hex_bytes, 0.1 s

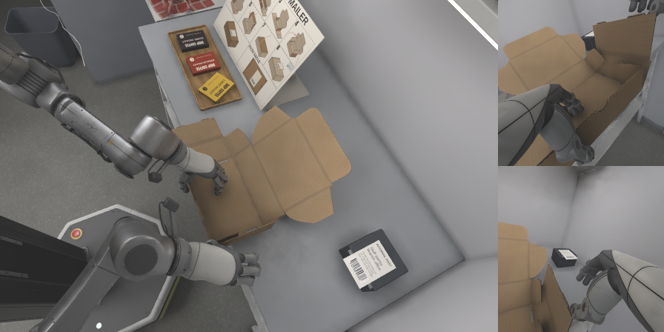R 44 670 95, 38 90 21, 88 -28 -38, 46, tips 14 21 134, 25 83 136, 6 83 135, -11 84 131. L -53 800 288, -2 97 -23, -99 -4 -9, 69, tips 12 -8 134, 25 -93 136, 8 -93 135, -11 -93 130. Base. Camera 1622, 9 90 42, 100 -10 0

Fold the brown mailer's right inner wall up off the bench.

8717AF81884980B8188FF7FB7FD80D80080080080080080080080080080080080080080080058C800800800800800800800800800800800800800800800
